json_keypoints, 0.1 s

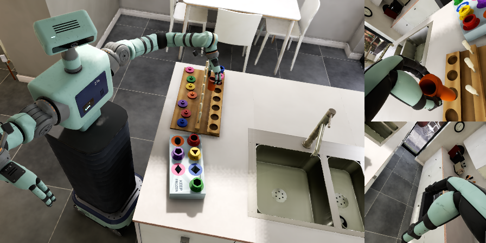R 313 -464 503, 0 0 -100, 100 0 0, 81, tips 13 -10 103, 18 89 104, 3 90 105. L 448 476 217, 0 1 -100, -85 52 0, 43, tips 13 -11 104, 20 -65 105, 5 -66 105. Base. Camera 728 -578 1160, -24 59 -77, 89 46 8
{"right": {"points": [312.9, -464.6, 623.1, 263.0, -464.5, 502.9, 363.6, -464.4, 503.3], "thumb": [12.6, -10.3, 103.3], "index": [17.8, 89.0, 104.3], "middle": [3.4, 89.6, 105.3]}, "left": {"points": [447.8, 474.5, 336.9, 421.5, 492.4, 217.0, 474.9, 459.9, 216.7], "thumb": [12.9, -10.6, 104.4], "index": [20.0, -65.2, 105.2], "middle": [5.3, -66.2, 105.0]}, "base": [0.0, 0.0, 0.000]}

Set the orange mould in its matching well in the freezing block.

{"right": {"points": [312.7, -464.9, 623.1, 262.9, -464.6, 502.9, 363.5, -464.4, 503.3]}, "left": {"points": [445.2, 430.7, 336.2, 427.5, 446.1, 216.2, 463.8, 415.4, 216.3], "thumb": [13.5, -24.4, 102.5], "index": [19.1, -57.5, 104.2], "middle": [5.3, -58.4, 103.2]}, "base": [-0.1, 0.0, 0.000]}
